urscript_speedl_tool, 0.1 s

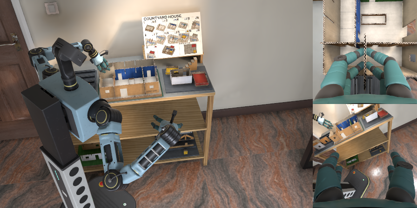R 7 1036 1056, -6 54 84, 94 32 -14, 112, tips 19 -66 131, 19 66 131, -19 66 131, -19 -66 131. L -388 1169 1740, 43 90 9, 12 4 -99, 0, tips 19 7 130, 19 -6 130, -19 -5 131, -19 8 130. Base. Camera 1307, -3 65 76, 100 4 0

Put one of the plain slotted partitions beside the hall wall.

speedl(in_tool([0.000, 0.000, 0.000, 0.00, 0.00, 0.00]), a=5) # right
rq_move(0) # right
set_thumb([0.000, 0.000, 0.000]) # right
set_index([0.000, 0.000, 0.000]) # right
set_middle([0.000, 0.000, 0.000]) # right
set_ring([0.000, 0.000, 0.000]) # right
speedl(in_tool([-0.011, 0.001, 0.023, 0.00, 0.00, 0.00]), a=5) # left
rq_move(255) # left
set_thumb([0.000, 0.000, 0.000]) # left
set_index([0.000, 0.000, 0.000]) # left
set_middle([0.000, 0.000, 0.000]) # left
set_ring([0.000, 0.000, 0.000]) # left
set_base([0.000, 0.000, 0.00])
